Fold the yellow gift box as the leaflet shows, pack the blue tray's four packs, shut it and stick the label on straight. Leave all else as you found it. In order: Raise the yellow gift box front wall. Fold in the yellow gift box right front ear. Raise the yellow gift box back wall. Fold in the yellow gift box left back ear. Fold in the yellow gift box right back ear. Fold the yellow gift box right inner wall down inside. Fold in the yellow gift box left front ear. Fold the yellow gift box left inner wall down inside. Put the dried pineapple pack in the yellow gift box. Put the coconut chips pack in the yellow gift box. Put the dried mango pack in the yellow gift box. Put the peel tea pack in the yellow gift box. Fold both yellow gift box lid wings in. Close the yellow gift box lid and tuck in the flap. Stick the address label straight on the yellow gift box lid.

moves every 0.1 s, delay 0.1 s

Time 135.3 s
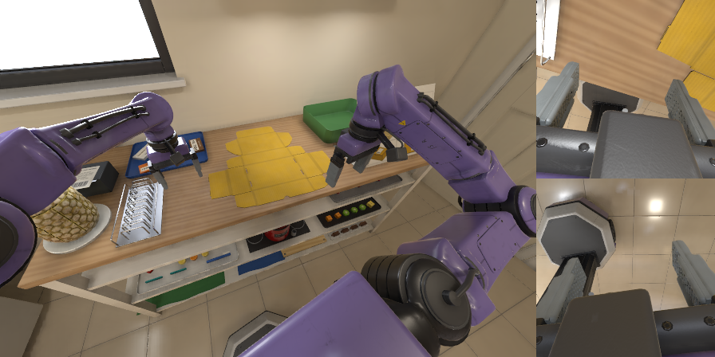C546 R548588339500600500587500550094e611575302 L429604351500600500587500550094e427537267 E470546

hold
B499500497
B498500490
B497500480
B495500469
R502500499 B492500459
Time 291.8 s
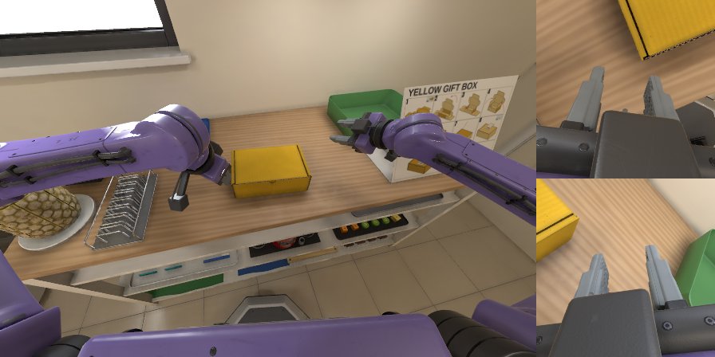C550 R549585372457548576547440565042e626568265 L462590329503590544592515464044e380551279 E497550

L476492492498479486500
L476493492498479486497
L476493492498478486500
L477493492498478486493
L477493491498478486500
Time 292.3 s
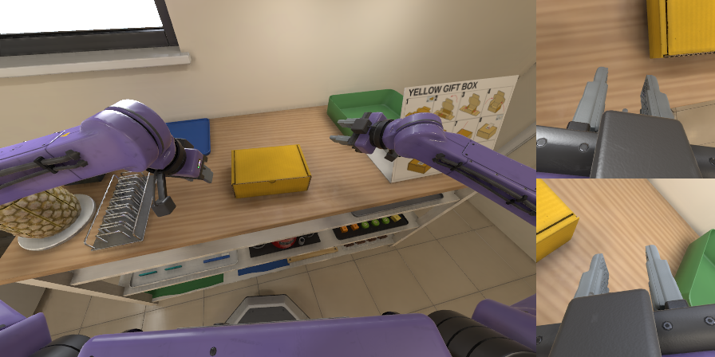C550 R549585372457548576547440565042e626568265 L452587326507590544600495494030e372554268 E497550

L481494493498482488500
L488496495
hold
hold
hold
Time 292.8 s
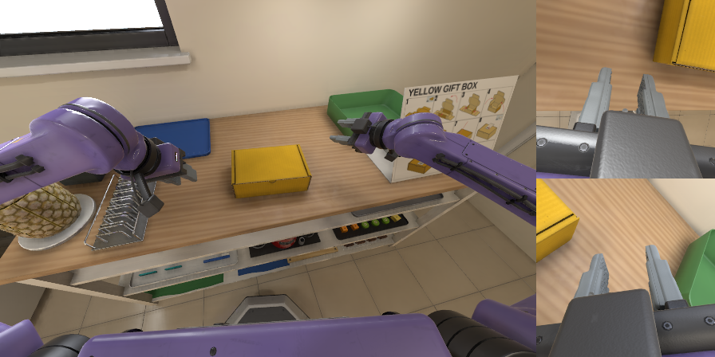C550 R549585372457548576547440565042e626568265 L446585324511589544598482513030e368556262 E497550

hold
hold
hold
B500500503
B501500510
B502500522
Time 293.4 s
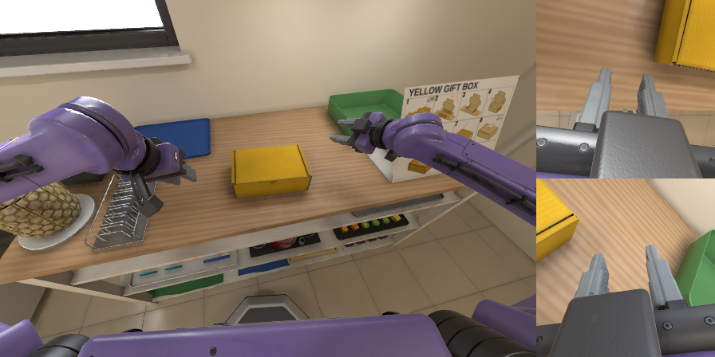C550 R549585372457548576547440565042e626568265 L446585324510589544598483513030e368556262 E497550

R498500500 B504500534
L498501500 B505500545
R498500501 B506500554
B507500563
R499500500 B508500570
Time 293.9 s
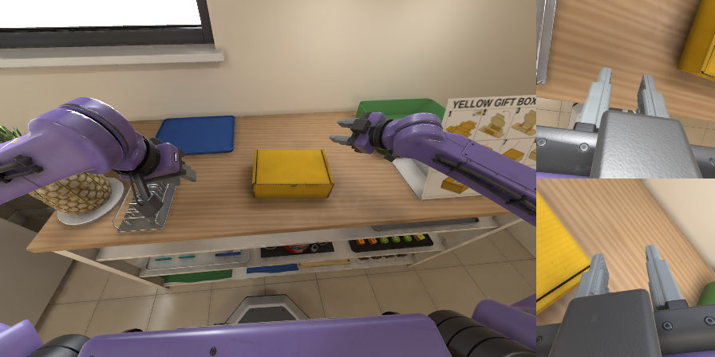C550 R549585372457548576547440565042e626568265 L446585324510589544598483513030e368556261 E497550

L499500500500499500500 B508501575
R498500500 B508501579
B508501581
B509501580
B509501578
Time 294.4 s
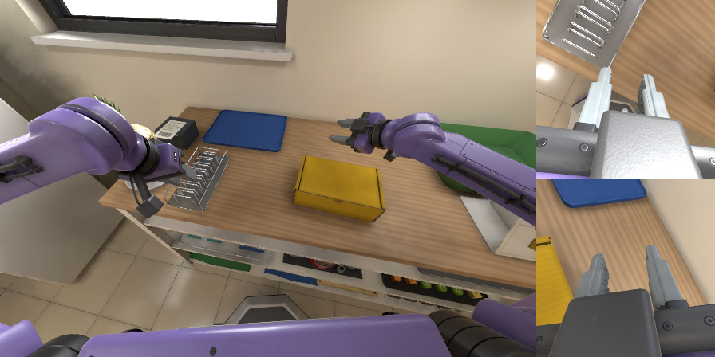C550 R549585372457548576547440565042e626568266 L446585324510589544598482514030e368556261 E497550

B508501575
B507501571
B507501564
B506501555
R501500500 B505500546
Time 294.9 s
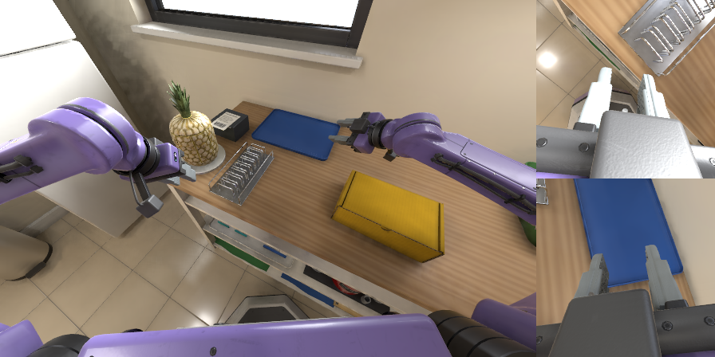C550 R549585372457548576547440565042e626568265 L446585324510589544597482514030e368556261 E497550

R502500500 B504500536
B502500525
R502500499 L501499500 B501500513
L502499500500501500500
R502500499
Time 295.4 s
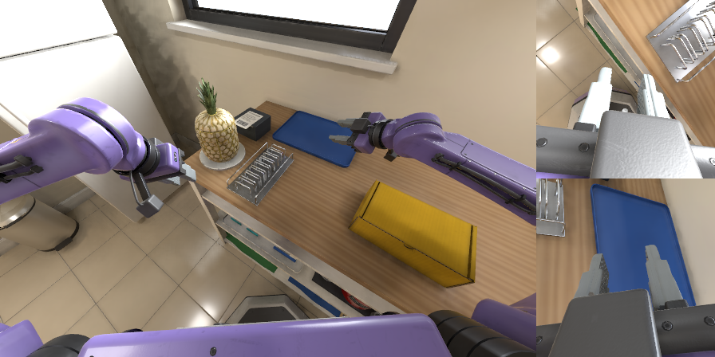C550 R549585372457548576547440565042e626568265 L446585324510589544598482513030e368556262 E497550

hold
hold
hold
R485501505
R470503510
R452505516
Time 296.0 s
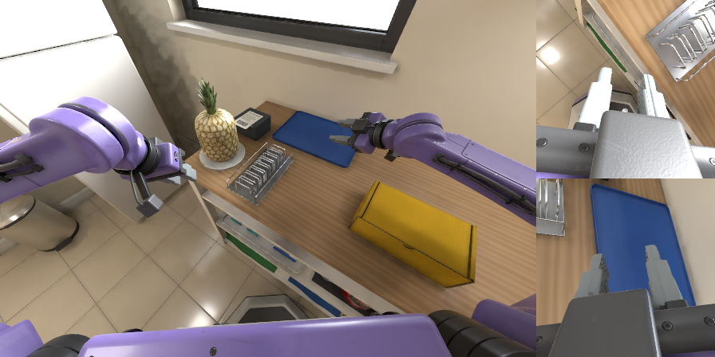C550 R547585372457548576547440565042e624566268 L446585324510589544598482513030e368556262 E497550

R443506519
R439506521
R437506521e464486550
R437506521
R436506521
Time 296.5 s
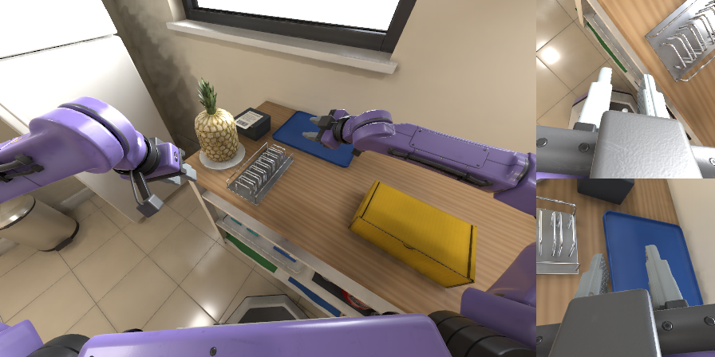C550 R524588381457549576546440565042e612559288 L446585324510589544598483513030e368556262 E497550

R436506521
R436505521
R437505521
R438506521e445502533
R442508523
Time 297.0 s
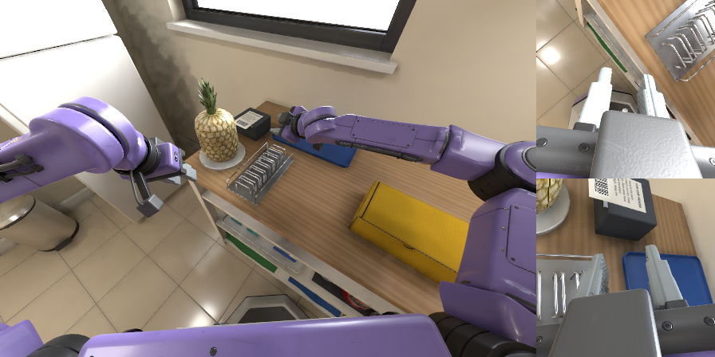C550 R498590389457549576546440565042e591556304 L446585324510589544598483513030e368556262 E497550

R447512526
R458514528
R470516528
R483512521
hold
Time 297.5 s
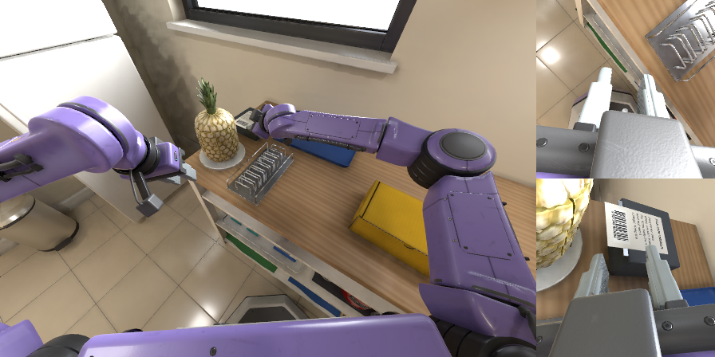C550 R480596400457549576546440565042e572559312 L446585324510589544598482513030e369556262 E497550

hold
hold
hold
hold
R498508503
R496515505
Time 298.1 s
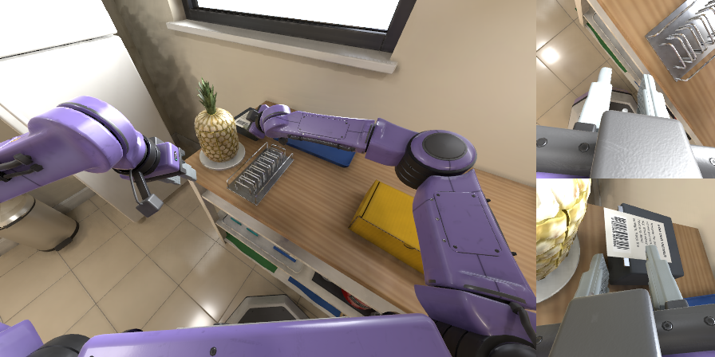C550 R479597402457548576547440565042e571560313 L446585324510589544598482513030e368556262 E497550

R493519511500501500500
R491517517
R489515520e478515505
R489512520
R492503515
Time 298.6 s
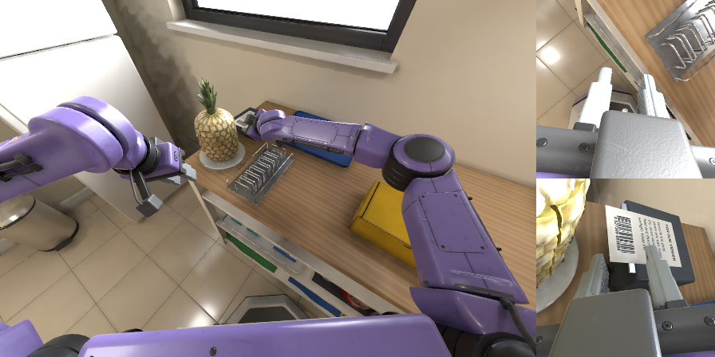C550 R475603408457548576547440564042e563565315 L446585324510589544598482513030e368556262 E497550

R497493509500500501496
R501486506
R504484505500500500478
R502491503
R500499502
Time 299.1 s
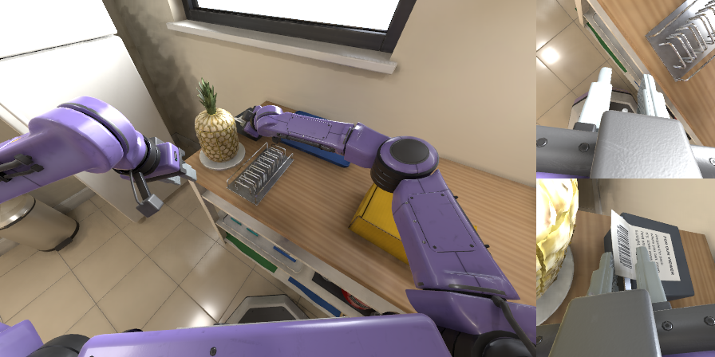C550 R475600412457548576547440564016e561564315 L446585324510589544598482513030e368556262 E497550

R498503498
hold
hold
R500500500500500500484
hold
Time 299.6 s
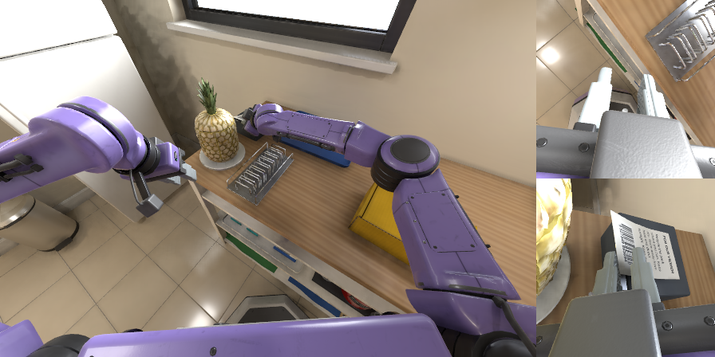C550 R474601411457548576547440564016e561564315 L446585324510589544598482513030e368556262 E497550

R500500500
hold
hold
hold
R498503497
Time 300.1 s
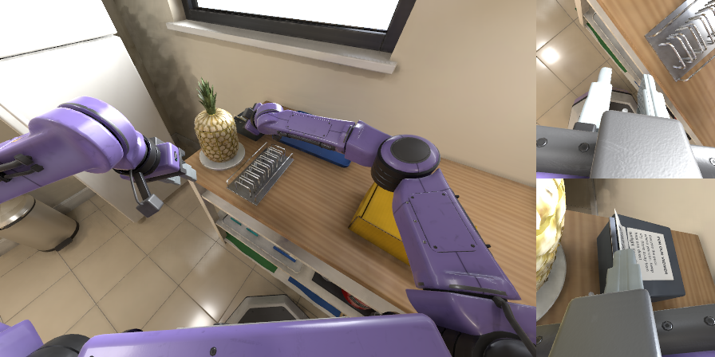C550 R474600412458547577547439563000e560564315 L446585324510589544598482513030e368556262 E497550

R499497498
R500489499
R501478501
R502467501
R507459500500500501500e506485497
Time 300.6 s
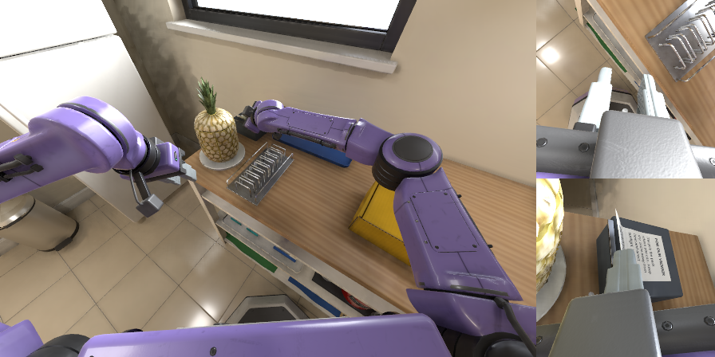C550 R475596412457548576547440564000e561561314 L446585324510589544598482513030e368556261 E497550

R513456497e514484495
R520457491
R523462486
R518473487
hold
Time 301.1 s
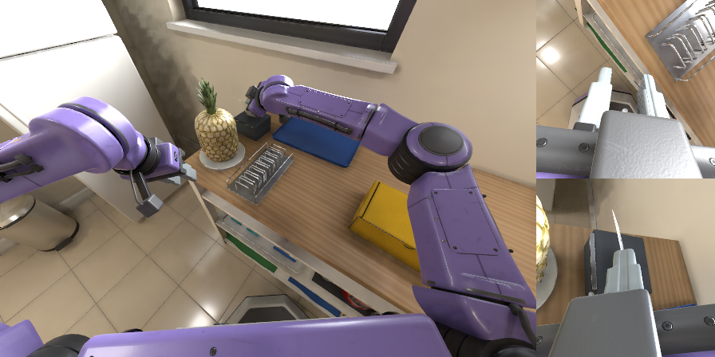C550 R481579409457548577548440564000e569554311 L446585324510589544598482513030e368556262 E497550

hold
hold
hold
hold
hold
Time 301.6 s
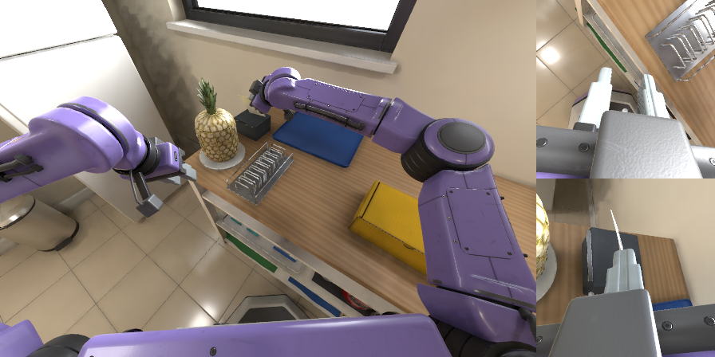C550 R482577408457548577547440564000e570553311 L446585324510589544598482513030e368556262 E497550

hold
hold
B500500497
B499500488
B497500476
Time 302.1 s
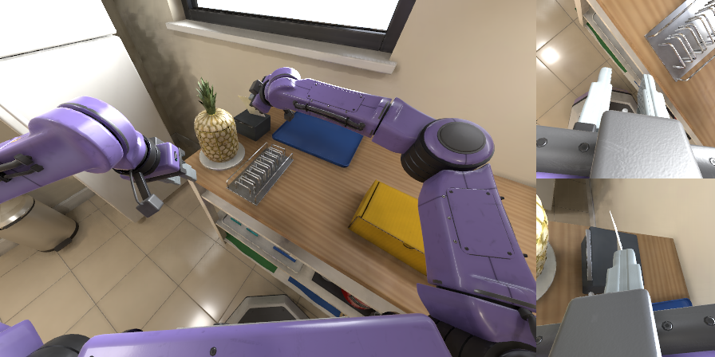C550 R482577408457548577547440564000e570553311 L446585324511589544598482513030e369556262 E497550

R503499500 B496500464
L502499500 B495500453
R503499500 B494500444
B493500436
L501500500 B492500429
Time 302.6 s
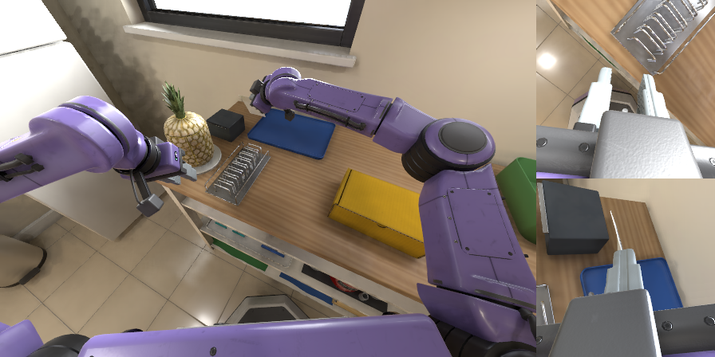C550 R483577408457548577547440564000e570553311 L446585324510589544598482513030e369556262 E497550

R501500500 B492501424
B492501421
R501500500 L501500500 B491501419
B491501419
B491501421
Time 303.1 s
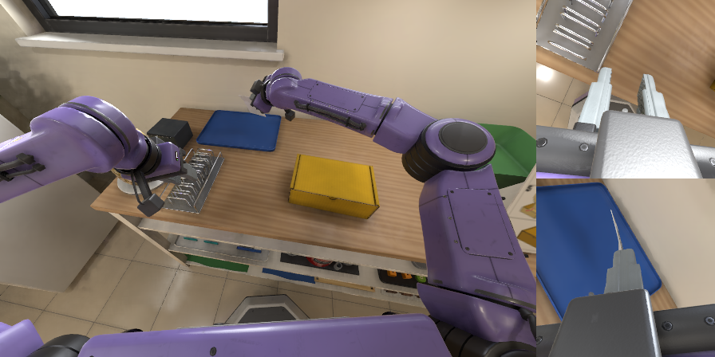C550 R483577408457548576547440564000e570553311 L446585324510589544598482513030e369556262 E497550

B492501424
B492501429
B493501436
B494500445
L499500499 B495500454
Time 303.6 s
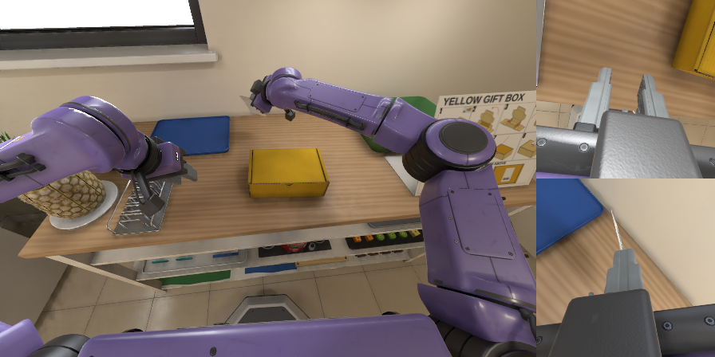C550 R483577408457548576547440564000e570553311 L446585324510589544598483513030e368556262 E497550

R498500500 B496500463
B498500474
B499500486
R498500500 L498500500
hold
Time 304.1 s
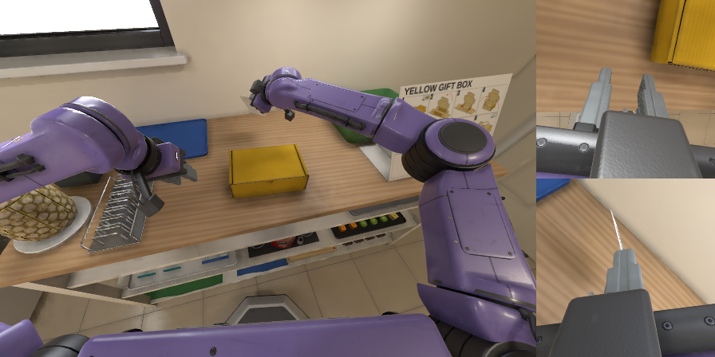C550 R483577408457548576547440564000e570553311 L446585324510589544598483513030e368556262 E497550

hold
R500500500
hold
hold
hold
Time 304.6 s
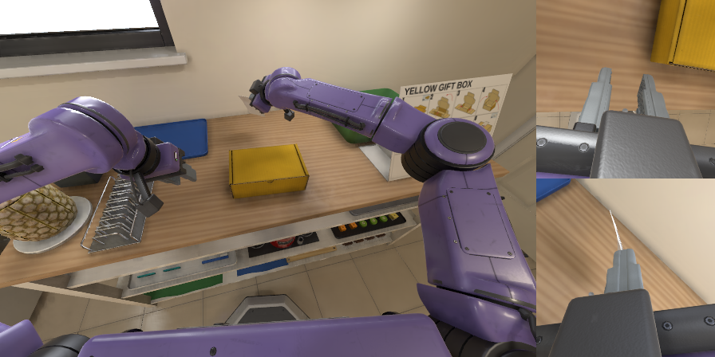C550 R483577408457548577547440564000e570553311 L446585324510589544598482513030e368556262 E497550

R505502487503495499500 L505501508499500501500
R511504474506489499500 L511502517497500502500
R517506461508484498500 L517503527495500503500
R520507454509481498500e556508482 L522504533494500503500
R520507451510480497500e555511479 L524505537494500504500
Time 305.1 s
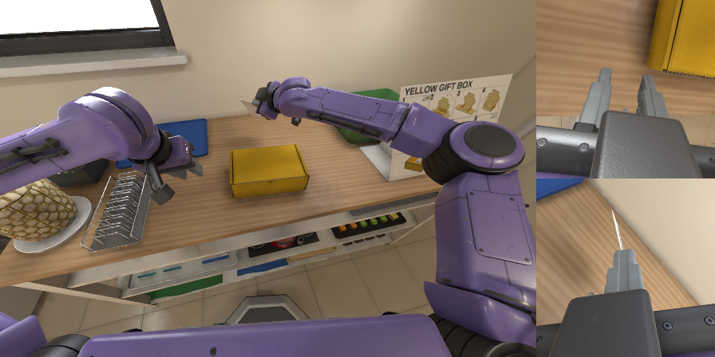C550 R487579398447543573537434565000e583553307 L450586331508592539598486513030e373552270 E497550

R520507450510479497500e553513476 L524505539494500504500
R519507450510479498500e549511473 L524505539494500504500
R520508449510479498500 L524505540494500504500
R520508449511479498500 L525505539494500504500
R520508449511479497500 L524505539494500504500e541497534
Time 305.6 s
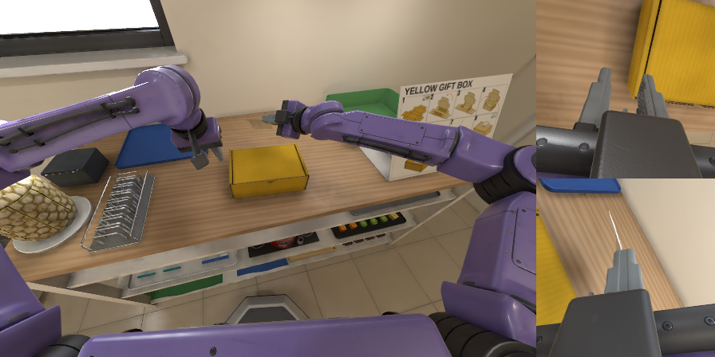C550 R495582377429536561516423562000e603558296 L460588347502595530599493515030e389547286 E497550

R519507450510479497500 L524505539494500503500e543499532
R519507450510479497500 L524505538494500503500e544502530
R518506452510480498500 L522504535495500503500e542502525
R517505457509482498500 L519503529496500503500
R512503469507487499500 L512502519
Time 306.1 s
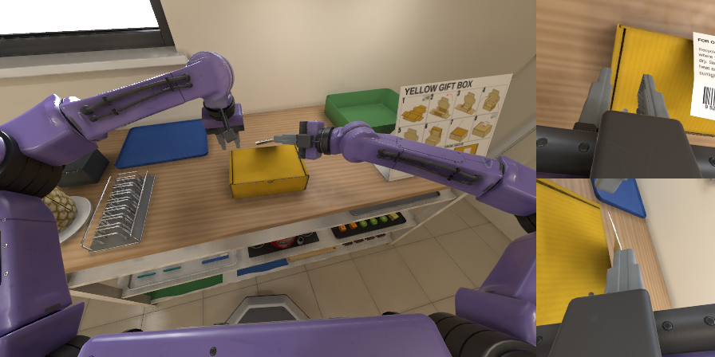C550 R503585358416531544496415553000e617566283 L469590362498598521599499515030e406547298 E497550

hold
hold
hold
hold
hold
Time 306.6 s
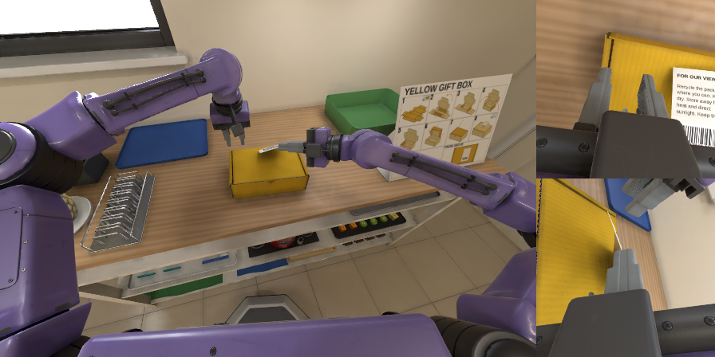C550 R505585354413530540493413549000e619569280 L471591365497598521599500515030e409547299 E497550

R500500500
hold
hold
R501506499
R503514498499500500500 L501500500
R503520495498500500500 L510502503
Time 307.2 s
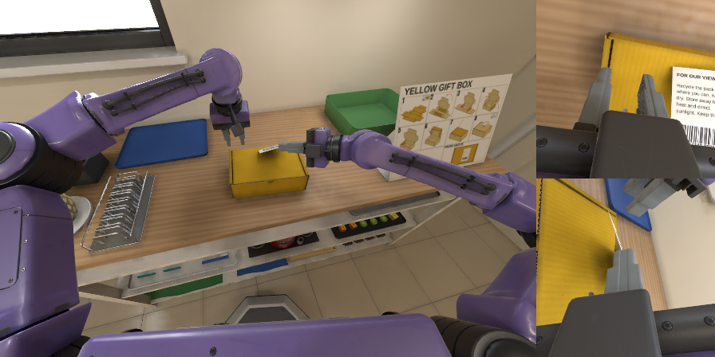C550 R505587353413530540493413549000e619570280 L471590365497598521599500515030e409547299 E497550

R503521493496500499500 L523506506
R502521491493500499500 L538510510e535505513
R502520491491500498500 L549514513e545509515
R502519492488500498500 L551514514e549511514
R501518494486500498500 L548514512
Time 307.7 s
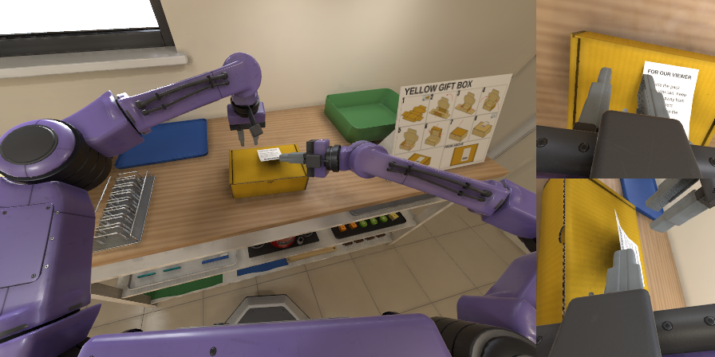C550 R506595350414535537491419558000e620571279 L485594369497598521599500515030e423549304 E497550

R500514496488500498500 L535510508
R500508497492500499500 L520506504500501500500
L508502502
hold
L500499500500500499500
